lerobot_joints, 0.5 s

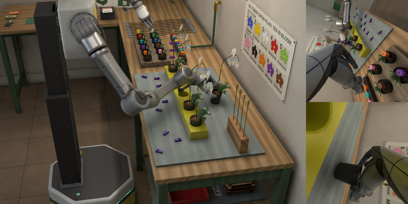R joints 27 37 -48 94 -4 -40 -7, 726 -215 71, 69 -39 -61, 49 87 0, 34, tips 14 16 126, 16 84 126, 7 47 73, -11 44 65. L joints 22 109 -47 138 103 -15 -66, 463 378 220, 50 4 -87, -8 100 0, 13, tips 16 -30 123, 18 -71 124, 7 -47 80, -11 -44 71. Torso joints 813. Base. Camera 133 -1901 1163, 12 83 -54, 99 -16 -2
{"right_j1.pos": 26.7, "right_j2.pos": 36.7, "right_j3.pos": -47.8, "right_j4.pos": 94.4, "right_j5.pos": -3.7, "right_j6.pos": -40.0, "right_j7.pos": -6.9, "right_grip.pos": 32, "right_thumb_x.pos": 13.6, "right_thumb_y.pos": 15.7, "right_thumb_z.pos": 126.3, "right_index_x.pos": 16.2, "right_index_y.pos": 84.2, "right_index_z.pos": 126.2, "right_middle_x.pos": 7.0, "right_middle_y.pos": 46.8, "right_middle_z.pos": 73.3, "right_ring_x.pos": -10.9, "right_ring_y.pos": 43.8, "right_ring_z.pos": 64.8, "left_j1.pos": 22.2, "left_j2.pos": 108.7, "left_j3.pos": -47.1, "left_j4.pos": 138.4, "left_j5.pos": 102.6, "left_j6.pos": -14.6, "left_j7.pos": -66.1, "left_grip.pos": 12, "left_thumb_x.pos": 16.2, "left_thumb_y.pos": -29.8, "left_thumb_z.pos": 122.5, "left_index_x.pos": 18.2, "left_index_y.pos": -70.9, "left_index_z.pos": 123.9, "left_middle_x.pos": 7.1, "left_middle_y.pos": -46.7, "left_middle_z.pos": 80.2, "left_ring_x.pos": -10.7, "left_ring_y.pos": -43.6, "left_ring_z.pos": 71.1, "t1.pos": 813.2, "forward.pos": 0.0, "left.pos": 0.0, "turn_left.pos": 0.0}

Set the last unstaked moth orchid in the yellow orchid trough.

{"right_j1.pos": 25.7, "right_j2.pos": 40.4, "right_j3.pos": -47.8, "right_j4.pos": 109.2, "right_j5.pos": -2.4, "right_j6.pos": -51.7, "right_j7.pos": -6.3, "right_grip.pos": 18, "right_thumb_x.pos": 13.4, "right_thumb_y.pos": 27.9, "right_thumb_z.pos": 124.9, "right_index_x.pos": 17.4, "right_index_y.pos": 73.3, "right_index_z.pos": 123.7, "right_middle_x.pos": 7.0, "right_middle_y.pos": 47.8, "right_middle_z.pos": 68.4, "right_ring_x.pos": -10.9, "right_ring_y.pos": 45.4, "right_ring_z.pos": 60.8, "left_j1.pos": 22.2, "left_j2.pos": 108.8, "left_j3.pos": -47.1, "left_j4.pos": 138.5, "left_j5.pos": 102.7, "left_j6.pos": -14.4, "left_j7.pos": -66.2, "left_grip.pos": 12, "left_thumb_x.pos": 16.3, "left_thumb_y.pos": -29.7, "left_thumb_z.pos": 122.5, "left_index_x.pos": 18.1, "left_index_y.pos": -71.0, "left_index_z.pos": 124.0, "left_middle_x.pos": 7.1, "left_middle_y.pos": -46.3, "left_middle_z.pos": 79.8, "left_ring_x.pos": -10.7, "left_ring_y.pos": -43.7, "left_ring_z.pos": 71.1, "t1.pos": 813.3, "forward.pos": 0.0, "left.pos": 0.1, "turn_left.pos": 0.0}
